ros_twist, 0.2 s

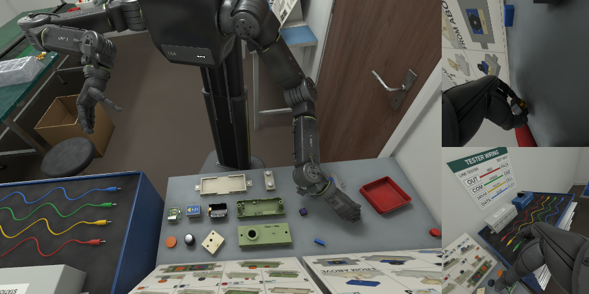R 480 -64 1190, 39 71 -58, 75 -61 -24, 81, tips 13 -10 103, 18 89 104, 3 90 105, -11 90 102, -24 88 86. L 316 632 821, -43 67 -60, -84 -55 -1, 21, tips 13 -16 104, 13 -60 105, 5 -38 53, -9 -36 47, -18 -35 43. Base. Camera 745 453 1563, -55 -35 -76, -40 91 -13

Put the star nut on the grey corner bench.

right_twist: {linear: {x: 0.000, y: 0.000, z: 0.000}, angular: {x: 0.00, y: 0.00, z: 0.00}}
right_gripper: {position: 0.081}
right_thumb: {thumb_x: 0.000, thumb_y: 0.000, thumb_z: 0.000}
right_index: {index_x: 0.000, index_y: 0.000, index_z: 0.000}
right_middle: {middle_x: 0.000, middle_y: 0.000, middle_z: 0.000}
right_ring: {ring_x: 0.000, ring_y: 0.000, ring_z: 0.000}
right_little: {little_x: 0.000, little_y: 0.000, little_z: 0.000}
left_twist: {linear: {x: -0.002, y: 0.001, z: -0.004}, angular: {x: 0.00, y: 0.00, z: 0.00}}
left_gripper: {position: 0.005}
left_thumb: {thumb_x: -0.005, thumb_y: 0.042, thumb_z: 0.013}
left_index: {index_x: -0.005, index_y: -0.034, index_z: 0.014}
left_middle: {middle_x: 0.000, middle_y: 0.000, middle_z: 0.000}
left_ring: {ring_x: 0.000, ring_y: 0.000, ring_z: 0.000}
left_little: {little_x: 0.000, little_y: 0.000, little_z: 0.000}
cmd_vel: {linear: {x: 0.000, y: 0.000}, angular: {z: 0.00}}
